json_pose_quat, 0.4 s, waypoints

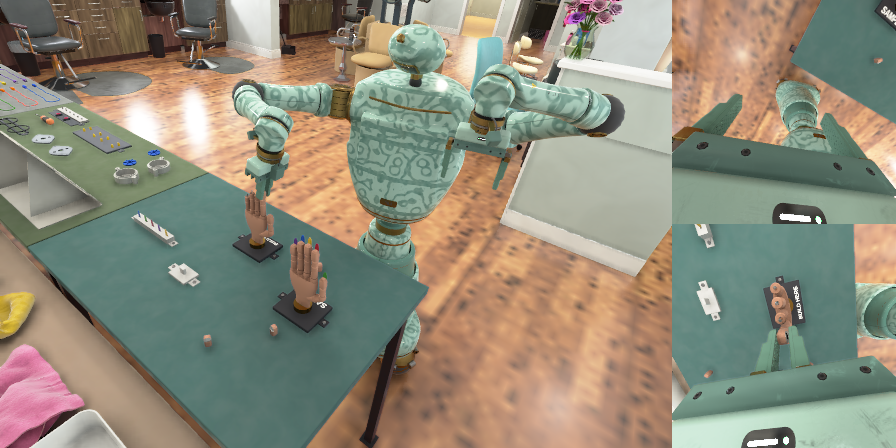R 495 -283 208, -5 -22 -97, -97 25 0, 15. L 390 223 343, 0 1 -100, 0 -100 -1, 110. Base. Camera 1255 195 749, -77 -26 -58, -37 93 7
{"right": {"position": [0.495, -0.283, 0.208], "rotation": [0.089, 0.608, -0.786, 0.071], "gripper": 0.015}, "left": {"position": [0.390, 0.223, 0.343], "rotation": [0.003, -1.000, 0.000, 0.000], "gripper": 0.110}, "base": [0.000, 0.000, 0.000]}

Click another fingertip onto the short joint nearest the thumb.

{"right": {"position": [0.495, -0.284, 0.194], "rotation": [0.090, 0.608, -0.785, 0.069], "gripper": 0.000}, "left": {"position": [0.391, 0.223, 0.343], "rotation": [0.003, -1.000, 0.000, 0.001]}}
